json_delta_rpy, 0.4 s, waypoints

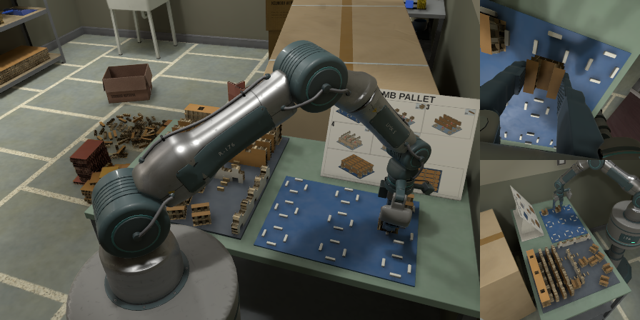R -98 -634 66, 1 1 -100, -57 82 0, 54. Base. Camera -543 114 872, 69 -43 -58, -56 -83 -5

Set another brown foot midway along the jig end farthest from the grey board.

{"arm": {"position": {"x": -27.1, "y": -21.5, "z": -17.1}, "rotation": {"roll": -0.2, "pitch": 0.3, "yaw": -0.5}, "grip": 0.53}}
